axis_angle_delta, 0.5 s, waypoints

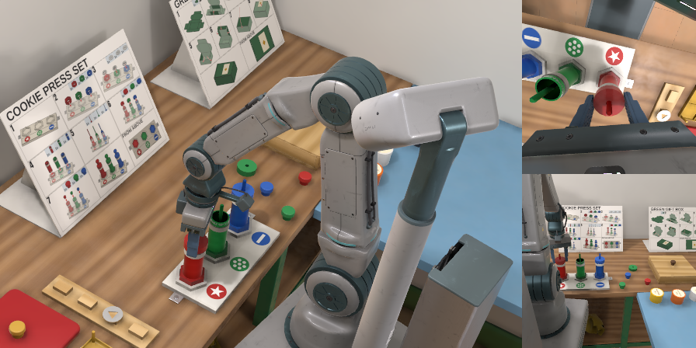R 368 37 123, 0 0 -100, -43 90 0, 48. Base. Camera -344 1019 1367, 39 -65 -65, -78 -61 13

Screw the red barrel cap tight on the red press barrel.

position: 0.0 0.0 -0.2; rotation: -0.26 0.88 -0.39 0.1; gripper: 5.8
base: 0.0 0.0 0.0
